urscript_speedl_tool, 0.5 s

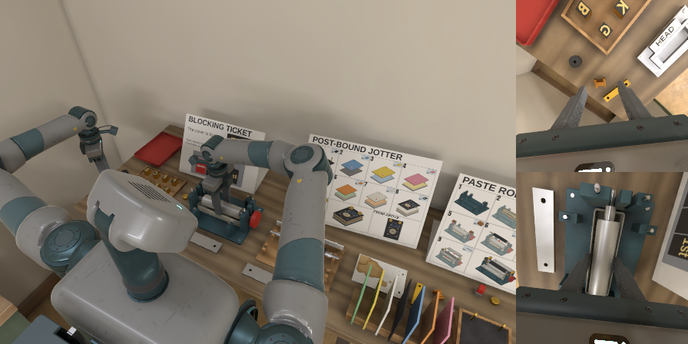R -144 937 825, 0 100 0, 46 0 89, 48. L -604 925 984, 0 100 0, 35 0 -94, 63. Base. Camera 992, -1 68 73, 100 2 0

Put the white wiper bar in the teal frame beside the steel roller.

speedl(in_tool([-0.049, 0.011, -0.163, 0.01, 0.01, -0.24]), a=5) # right
rq_move(159) # right
speedl(in_tool([0.000, 0.000, 0.000, 0.00, 0.00, 0.00]), a=5) # left
rq_move(129) # left
set_base([0.000, 0.000, 0.000])
